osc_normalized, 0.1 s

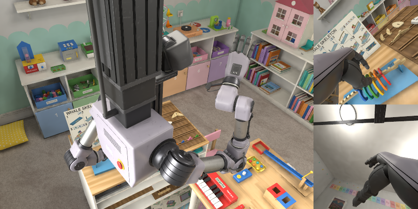R 461 -76 909, 87 49 4, -2 -3 100, 96, tips 15 -12 123, 26 105 124, 5 106 125, -16 106 122, -40 102 103. L 180 388 140, 0 1 -100, -27 -96 -1, 13, tips 14 -27 124, 22 -66 126, 5 -43 74, -11 -40 66, -27 -38 59. Base. Camera -365 -600 1388, 48 60 -64, 79 -62 2

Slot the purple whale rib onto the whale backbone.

[0.000, 0.000, 0.000, 0.000, 0.000, 0.000, -1.00, 0.000, 0.000, 0.000, 0.000, 0.000, 0.000, 0.000, 0.000, 0.000, 0.000, 0.000, 0.000, 0.000, 0.000, 0.000, 0.084, -0.010, -0.007, 0.001, -0.010, -0.108, 0.72, 0.000, 0.000, 0.000, 0.000, 0.000, 0.000, 0.000, 0.000, 0.000, 0.000, 0.000, 0.000, 0.000, 0.000, 0.000, 0.000, 0.000, 0.000]
